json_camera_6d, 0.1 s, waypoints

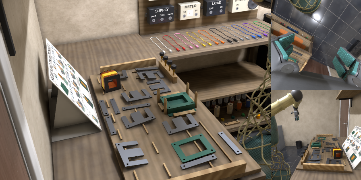R 598 -116 902, 5 86 51, 50 42 -76, 110. Camera 728, -5 -86 -51
{"arm": {"position": [0.598, -0.116, 0.902], "rotation": [0.862, -0.293, 0.414, 0.505, 0.416, -0.757], "gripper": 0.110}}

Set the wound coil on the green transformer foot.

{"arm": {"position": [0.567, -0.116, 0.921], "rotation": [0.862, -0.294, 0.413, 0.504, 0.414, -0.757], "gripper": 0.080}}
